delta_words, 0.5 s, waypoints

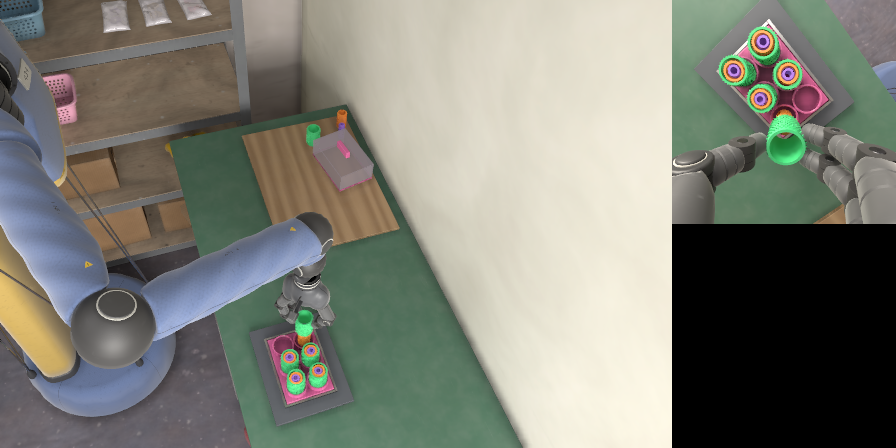R -3 1352 701, -1 100 0, -91 -1 42, 34, tips 0 -29 176, 15 28 178, -15 27 178. Camera 2363, 4 81 59, 100 -5 0

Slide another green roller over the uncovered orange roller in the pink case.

R right 1 down 14 near 1 tipaway 0 close 15t500515495i500488497m500487496
